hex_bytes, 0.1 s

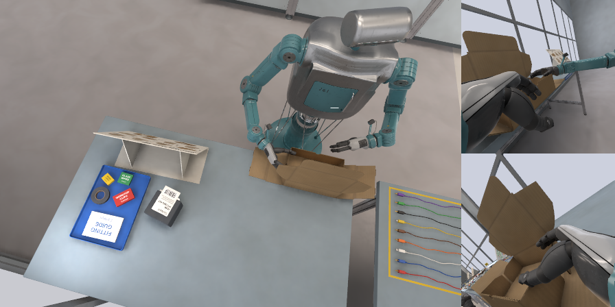R 317 1112 443, 97 7 -24, -23 -10 -97, 74, tips 19 5 125, 21 91 126, 6 95 125. L 549 1139 538, -64 74 19, 70 47 53, 56, tips 15 -11 124, 21 -82 125, 4 -82 125. Base. Camera 2056, 3 92 40, 100 -3 0

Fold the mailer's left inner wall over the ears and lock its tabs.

8008008008008008003688008008008008008008008008007A28607918F78757226D9800800800800800800800800800800800800
